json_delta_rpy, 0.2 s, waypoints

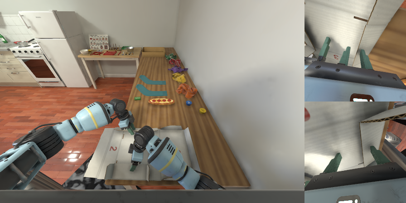R 328 103 24, -15 33 -93, -99 -1 15, 89. L 488 125 57, -15 -30 -94, 99 -6 -14, 30. Base. Head 0 41. Camera 114 -1 637, 75 0 -66, 0 -100 0

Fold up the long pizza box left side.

{"right": {"position": {"x": 0.4, "y": -3.3, "z": -18.7}, "rotation": {"roll": -1.0, "pitch": -0.6, "yaw": -0.8}}, "left": {"position": {"x": -5.9, "y": 0.3, "z": -18.0}, "rotation": {"roll": -0.1, "pitch": 2.9, "yaw": -0.1}, "grip": 0.26}, "base": {"forward": -0.1, "left": 0.0, "turn_left": 0.0}, "head": {"pan": -0.8, "tilt": 1.0}}
